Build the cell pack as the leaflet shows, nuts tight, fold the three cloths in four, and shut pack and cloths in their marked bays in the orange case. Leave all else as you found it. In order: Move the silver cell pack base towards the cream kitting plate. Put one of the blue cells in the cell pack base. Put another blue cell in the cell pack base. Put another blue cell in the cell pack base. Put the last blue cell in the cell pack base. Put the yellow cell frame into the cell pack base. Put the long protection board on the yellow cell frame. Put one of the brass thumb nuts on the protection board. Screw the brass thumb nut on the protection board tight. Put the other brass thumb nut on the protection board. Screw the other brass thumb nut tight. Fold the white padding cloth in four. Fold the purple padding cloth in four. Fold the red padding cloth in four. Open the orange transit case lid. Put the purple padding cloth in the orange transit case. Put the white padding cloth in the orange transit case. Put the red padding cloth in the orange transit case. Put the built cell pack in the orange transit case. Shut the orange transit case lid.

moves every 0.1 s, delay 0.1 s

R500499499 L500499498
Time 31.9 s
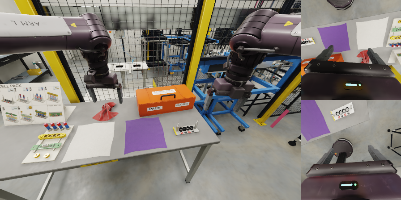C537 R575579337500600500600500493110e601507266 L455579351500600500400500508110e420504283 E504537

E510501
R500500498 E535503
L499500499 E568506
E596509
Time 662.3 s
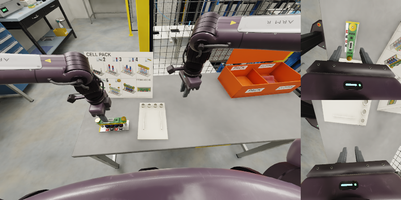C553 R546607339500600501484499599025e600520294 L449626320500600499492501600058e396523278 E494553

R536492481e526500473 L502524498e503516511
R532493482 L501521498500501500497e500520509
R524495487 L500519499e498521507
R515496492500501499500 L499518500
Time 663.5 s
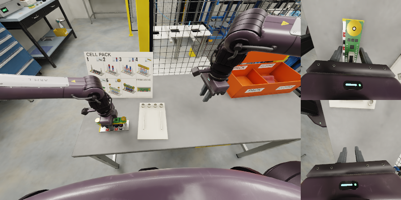C553 R564603330500600500488500599025e615521279 L450649320500600500493500600055e398538286 E494553

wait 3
R499499498 L498500498
hold
L499499499
L500499499
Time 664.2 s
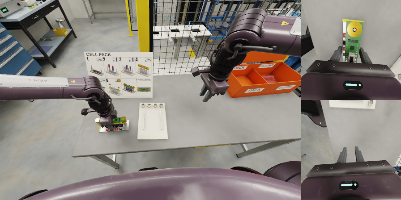C553 R564603330500600500488500599025e615521279 L450649320500600500493500600055e398539286 E494553

hold
L500500499500500500460
L500500499500500500460
L500499499500500500460
L499499499500500500460
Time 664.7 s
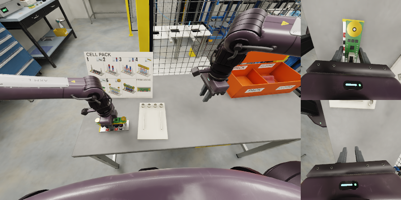C553 R564603330500600500488500599025e615521278 L450649320500600500493500600033e398539286 E494553

L499499499501500500466
hold
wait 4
L499498499
L499496499
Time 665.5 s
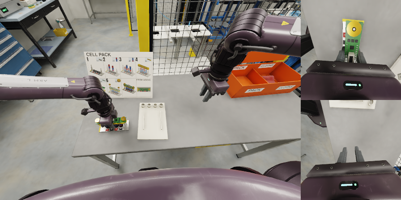C553 R564603330500600500488500599025e615521278 L450649320500600500493500600031e398539286 E494553

L500492499
L501488499
L502484499
L503478500
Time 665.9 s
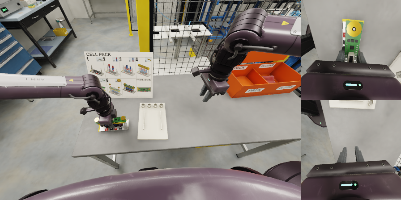C553 R564603330500600500488500599025e616521278 L450645320500600500493500600031e397537285 E494553

L505474500e503486498
L506473500
L509471501
L512470502
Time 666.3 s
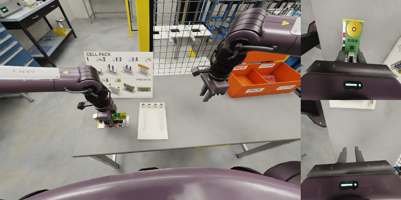C553 R564603330500600500488500599025e616521278 L452635320500600500493500600031e397532284 E494553

L515471502
L519473503500499500500
L525477504
L530479505500498499500e523489512
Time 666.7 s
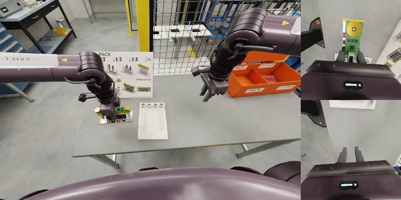C553 R564603330500600500488500599025e616521278 L460624322500600500492500600031e401527285 E494553

L532480505e526489513
L533480506500498500500e528492514
L533482505e528493513
L533483505500499500500e529494512
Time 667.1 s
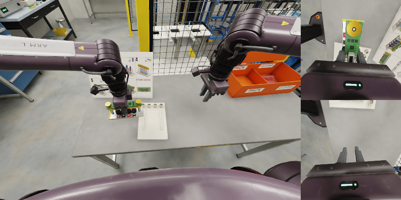C553 R564603330500600500488500599025e615521278 L474616325500600500489500599031e411523290 E494553

L533485505501499500500e530492509
L533488505501499499500e533487506
L532491505e533490506
L531494506e532497507
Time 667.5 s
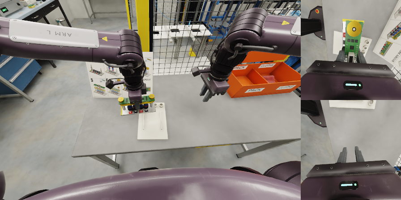C553 R564603330500600500488500599025e615521278 L489611328500600500488500599031e424518294 E494553

L532495505e532501507
L531494505e532502506
L527495504e529502505
L522495503e525502503
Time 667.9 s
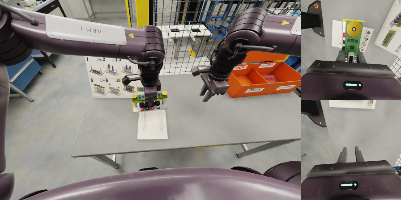C553 R564603330500600500488500599025e615521278 L503610330500600500488500599031e438518297 E494553

L515496502e518502502
L509496500e512502501
L503497499e507501501
L500497499e504500500
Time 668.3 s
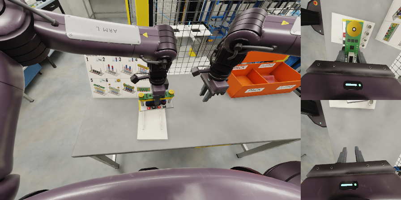C553 R564603330500600500488500599025e615521278 L510609331500600500488500599031e445518297 E494553

Le504500500
hold
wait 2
B501498500
B501495500
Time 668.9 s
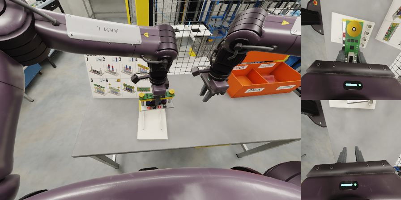C553 R564603330500600500488500599025e615521278 L510609332500600500488500599031e446518297 E494553

B502494500
B502494500
B502496500
hold
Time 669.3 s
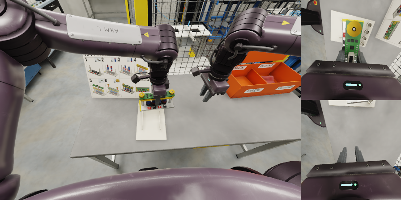C553 R564603330500600500488500599025e615521278 L510609332500600500488500599031e446518297 E494553

hold
B500500500
B500499500
B500498500
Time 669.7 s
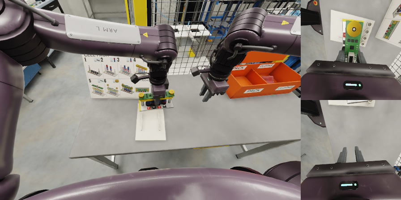C553 R564603330500600500488500599025e615521278 L510609332500600500488500599031e446518297 E494553

hold
B501498500
B501497500
B501497500
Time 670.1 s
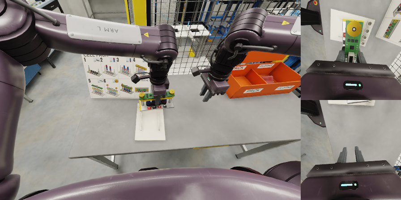C553 R564603330500600500488500599025e615521278 L510609332500600500488500599031e446518297 E494553

B501497500
B501497500
B501497500
B501496500
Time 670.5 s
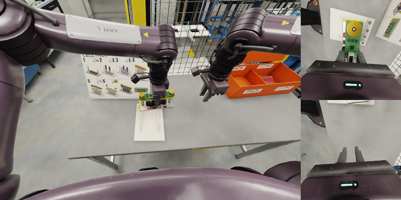C553 R564603330500600500488500599025e615521278 L510609332500600500488500599031e446518297 E494553

B501496500
B501496500
B502496500
B502495500
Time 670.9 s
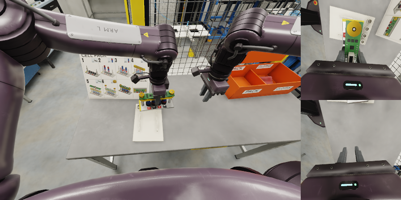C553 R564603330500600500488500599025e615521278 L510609332500600500488500599031e446518297 E494553

B501495500
B501495500
R499499498 B502495500
B502495500
